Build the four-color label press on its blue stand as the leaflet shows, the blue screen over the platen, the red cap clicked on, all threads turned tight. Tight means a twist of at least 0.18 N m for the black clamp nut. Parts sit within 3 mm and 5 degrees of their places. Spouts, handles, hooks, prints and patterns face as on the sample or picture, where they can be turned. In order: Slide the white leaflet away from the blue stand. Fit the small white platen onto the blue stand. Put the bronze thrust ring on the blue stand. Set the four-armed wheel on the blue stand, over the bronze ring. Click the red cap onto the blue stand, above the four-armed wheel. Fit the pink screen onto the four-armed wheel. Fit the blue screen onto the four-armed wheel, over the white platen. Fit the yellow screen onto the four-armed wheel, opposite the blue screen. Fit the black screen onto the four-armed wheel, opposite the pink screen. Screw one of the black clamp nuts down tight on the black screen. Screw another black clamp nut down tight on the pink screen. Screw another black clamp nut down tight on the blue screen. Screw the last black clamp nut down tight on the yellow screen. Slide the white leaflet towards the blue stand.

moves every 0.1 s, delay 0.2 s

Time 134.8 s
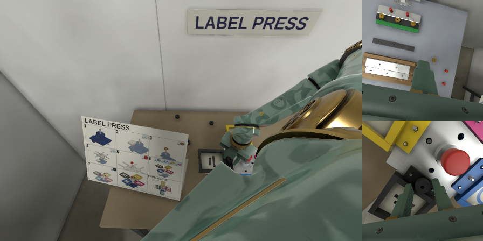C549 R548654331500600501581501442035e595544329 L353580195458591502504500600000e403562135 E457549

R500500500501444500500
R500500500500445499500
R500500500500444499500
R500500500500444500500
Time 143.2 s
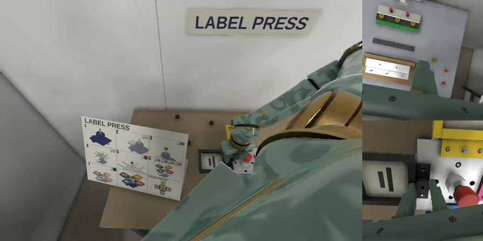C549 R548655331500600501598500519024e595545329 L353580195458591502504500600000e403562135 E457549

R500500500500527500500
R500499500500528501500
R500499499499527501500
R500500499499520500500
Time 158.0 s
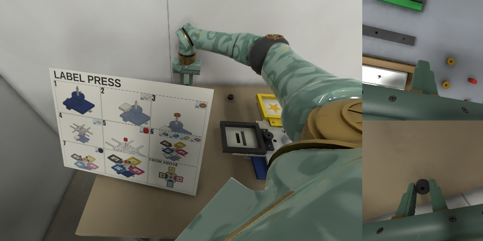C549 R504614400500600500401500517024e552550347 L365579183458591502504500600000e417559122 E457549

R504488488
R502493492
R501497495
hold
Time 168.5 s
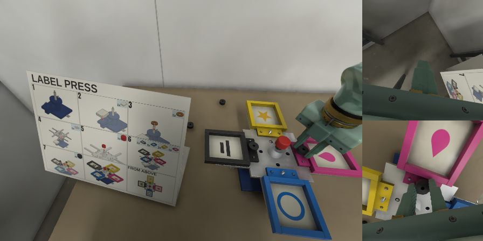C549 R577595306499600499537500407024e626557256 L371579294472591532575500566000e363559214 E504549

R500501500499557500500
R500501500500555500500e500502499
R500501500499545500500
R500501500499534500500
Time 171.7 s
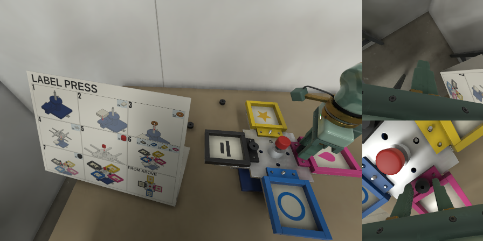C549 R578594306499600499542501591035e629543255 L371579294472591532575500566000e363559214 E504549

R500499500500445500500
R500499500500445500500
R500500500500444501500
R500500499500444501500
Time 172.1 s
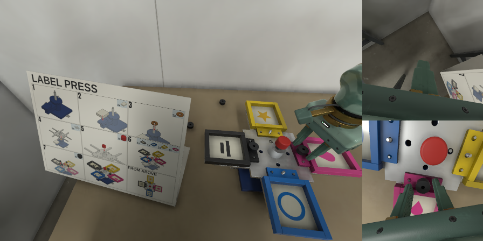C549 R578594306499600499461500592035e629541255 L371579294472591532575500566000e363559214 E504549

R500499499500447500500
R500500500500459500500
R500501500500475500465
R500501500500496500500
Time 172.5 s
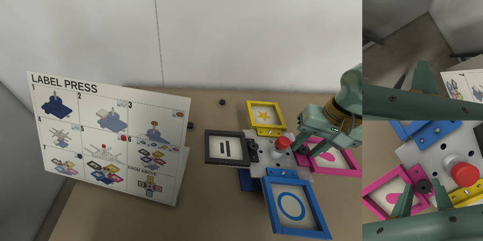C549 R578594306499600499406499534035e629539255 L371579294472591532575500566000e363559214 E504549

R500500500500515500500
R500500499500534500500
R500500499500548500500
R500500500500555500500
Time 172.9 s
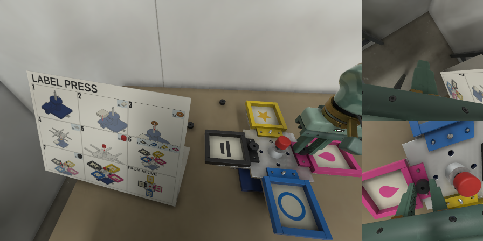C549 R577595306499600499403499523024e629539255 L371579294472591532575500566000e363559214 E504549

R500500499500556499500
R500500499499556499500
R500500499499556500500
R500500499499556500500
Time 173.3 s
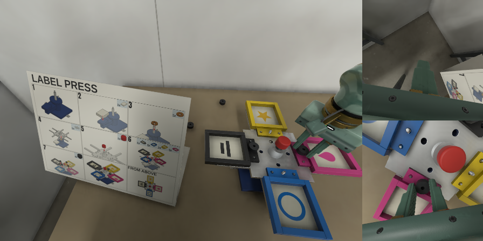C549 R577595306499600500446500584024e629541255 L371579294472591532575500566000e363559214 E504549

R500499499499556500500e500502500
R500499499499556500500
R500499499499556500500
R500499499499556500500
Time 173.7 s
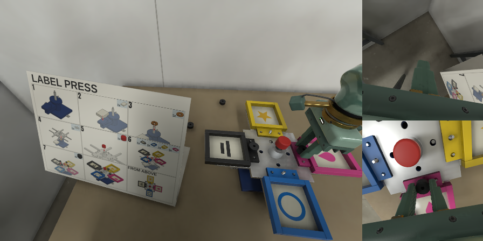C549 R577595306499600500526500597024e629543255 L371579294472591532575500566000e363559214 E504549

R500499499498556500500
R500499499498556500500
R500499499499556500500
R500499499499556501500
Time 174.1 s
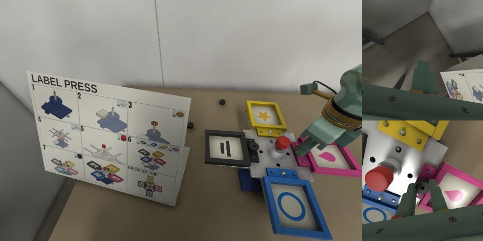C549 R577595306499600500589501545024e629545255 L371579294472591532575500566000e363559214 E504549

R500499499499556501500
R500499499500557500500
R500499499500556500500
R500499500500556500500
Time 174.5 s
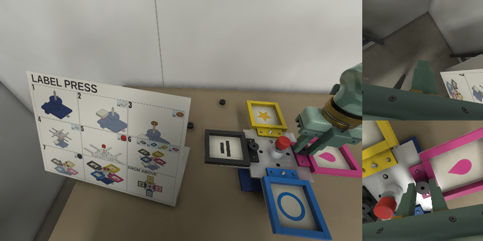C549 R578595306499600499593500464024e628548255 L371579294472591532575500566000e363559214 E504549

R500499500499556500500
R500499500499556500500
R500499499500556500500
R500499499500556500500
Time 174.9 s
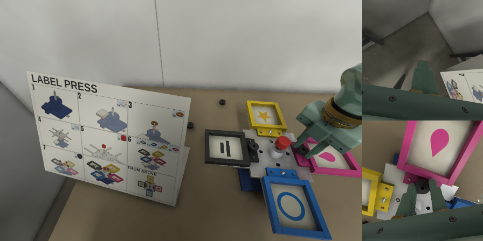C549 R578595306499600499535500406024e628552255 L371579294472591532575500566000e363559214 E504549

R499499500499556500500
R499499500499555500500
R500499500499553500500
R500499499499541500500
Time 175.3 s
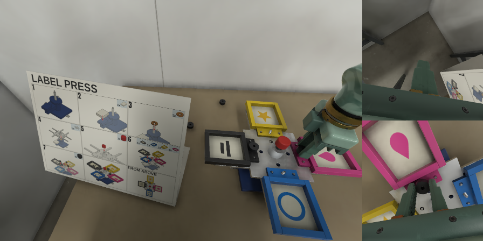C549 R578595306499600500454499411024e627556255 L371579294472591532575500566000e363559214 E504549

R499500499499526500500
R499500499500513501500
hold
hold
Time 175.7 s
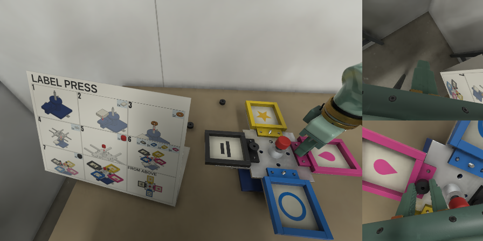C549 R578595306500600500411499454024e625559256 L371579294472591532575500566000e363559214 E504549

R500499499499491500511
R500499500499480500500
R500499500500465501500
R500499499500452501500
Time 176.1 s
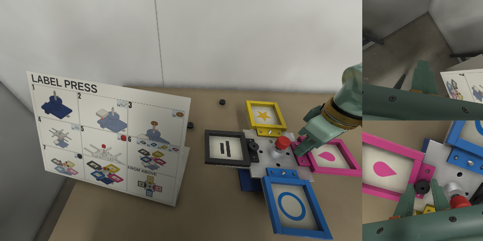C549 R577595306500600499412499453035e626559256 L371579294472591532575500566000e363559214 E504549

R500499499501445500500
R500499500501444500500
R500500500500444500500
R500500500500444500500
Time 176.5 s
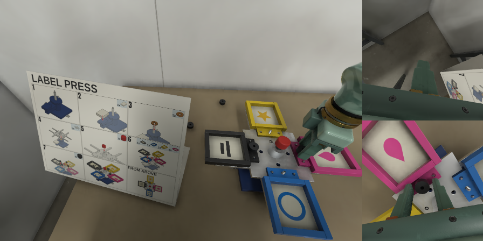C549 R578595306499600499458499409035e627555255 L371579294472591532575500566000e363559214 E504549

R500499500500445501500
R500499499500444501500
R500500499501444500500
R500500499501445500500
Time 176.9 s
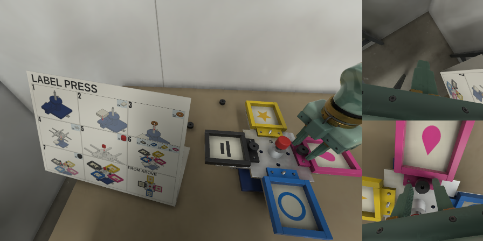C549 R577595306499600499540500408035e628551255 L371579294472591532575500566000e363559214 E504549

R500499500500445500500
R500499500500444500500
R500500500501444501500
R500500499500444501500
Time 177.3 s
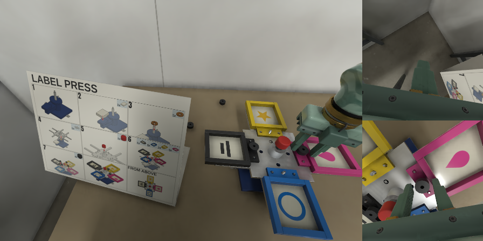C549 R577595306499600499595500468035e628548255 L371579294472591532575500566000e363559214 E504549

R500499499500444500500
R500499500501444500500
R500500500501444501500
R500500500500444500500
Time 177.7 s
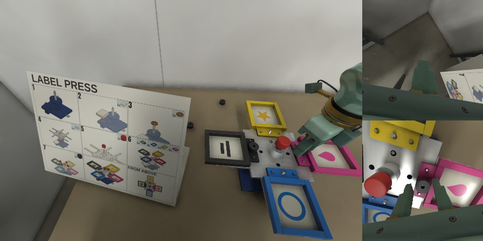C549 R577595306499600499587501549035e629545255 L371579294472591532575500566000e363559214 E504549

R500499500500444500500
R500499499500445500500
R501500499500444501500
R500500500501444501500
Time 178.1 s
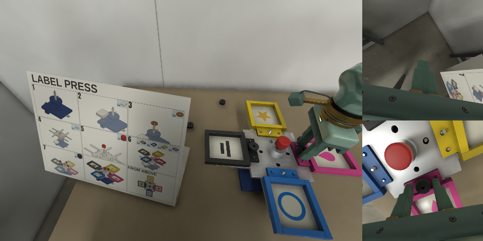C549 R577595306499600499522501598035e629542256 L371579294472591532575500566000e363559214 E504549

R500499500501444500500
R500499500500444500500
R500499500500444500500
R500500499500447500500
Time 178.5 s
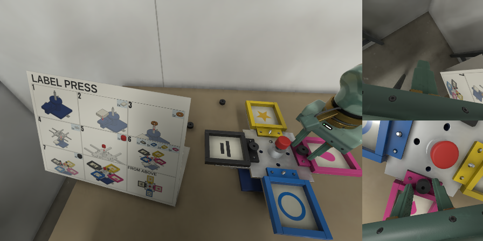C549 R577595306499600500443500582035e629540255 L371579294472591532575500566000e363559214 E504549

R500501499500459500500
R500500500500475500465
R500500500500495500500
R500500500500514500500
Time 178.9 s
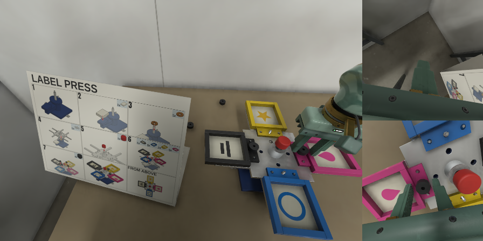C549 R577595306499600499402499521035e629539255 L371579294472591532575500566000e363559214 E504549

R500500500500534500500
R500500500500549500500
R500500500500555500500
R500500500500556500500e500502500
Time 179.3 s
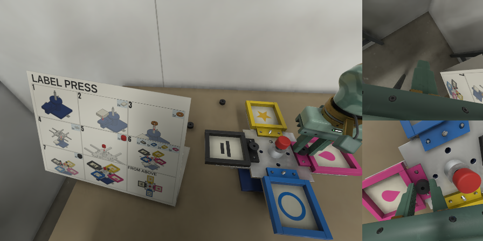C549 R577595306499600499407500537025e629539255 L371579294472591532575500566000e363559214 E504549

R501500499499556500500
R501500499499556500500
R501500499499557500500
R501500499499556499500
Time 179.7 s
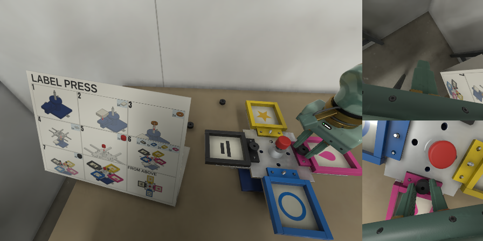C549 R577595306499600500464500593025e629540255 L371579294472591532575500566000e363559214 E504549

R501500499499556500500
R501500499499557500500
R500500499499556500500
R500500498498556500500
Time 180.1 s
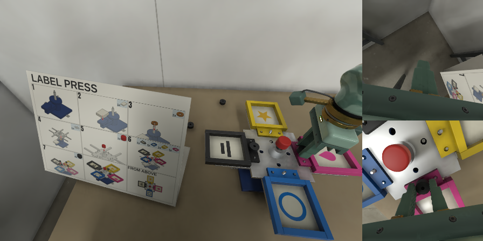C549 R577595306499600500546500589025e629543255 L371579294472591532575500566000e363559214 E504549

R500499498498556500500
R500499498499556500500
R500499499499556501500
R500499499499556501500
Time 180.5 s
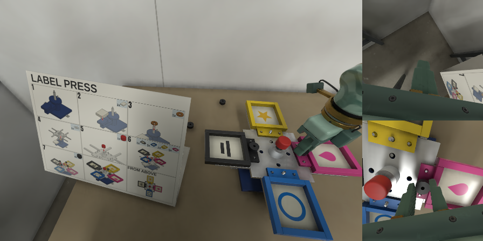C549 R577595306500600500597501525025e629546255 L371579294472591532575500566000e363559214 E504549

R500499499500556500500
R500499499500555500500
R500499499499556500500
R499499499499556500500
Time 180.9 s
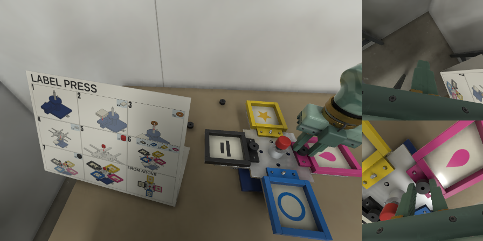C549 R578595306499600499583500445025e628549255 L371579294472591532575500566000e363559214 E504549

R499499499500556500500
R499499499499556500500
R499499500499555500500
R499499500499556500500e498506501
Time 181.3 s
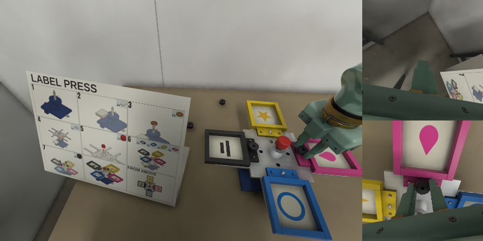C549 R577595306499600500515500401025e627552255 L371579294472591532575500566000e363559214 E504549

R499499500499556501500
R499499500499553500500
R499499500499541500500
R499500500500526501500
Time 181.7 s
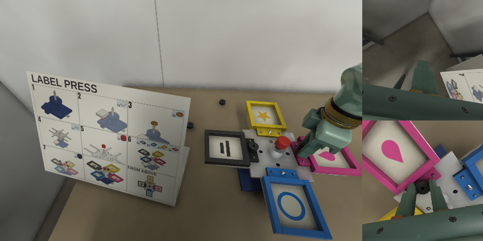C549 R578595306499600500436499423025e627556255 L371579294472591532575500566000e363559214 E504549

R499500499500512501500
hold
hold
R500499500500492501510
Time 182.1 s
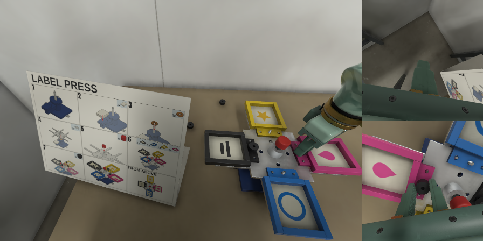C549 R578595306500600500410499457025e626558256 L371579294472591532575500566000e363559214 E504549

R500499500500481501500
R500499500500465501500
R500499500500452500500
R500499499500446500500
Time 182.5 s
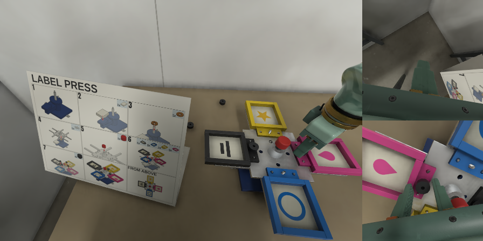C549 R578595306499600500416499446035e626558255 L371579294472591532575500566000e363559214 E504549

R500500499500444500500
R500500499500444500500
R500499500500444500500
R500499500501444501500
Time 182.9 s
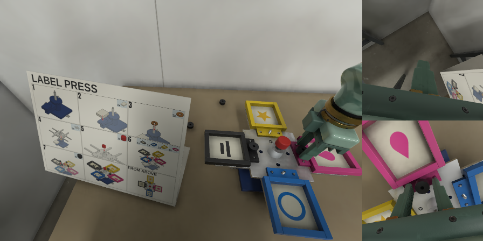C549 R577595306499600499478499403035e627553255 L371579294472591532575500566000e363559214 E504549

R500500500501444501500
R500500499500444500500
R500499500500445500500
R500499500501444500500
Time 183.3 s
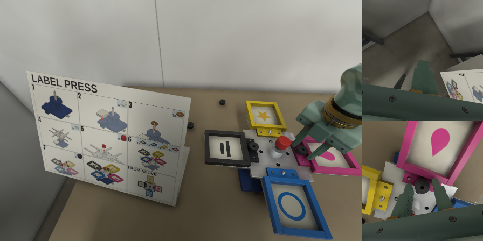C549 R577595306499600499558500419035e628549255 L371579294472591532575500566000e363559214 E504549

R500500499501444501500
R500500499500444500500
R501499500500445500500
R500499500501445501500
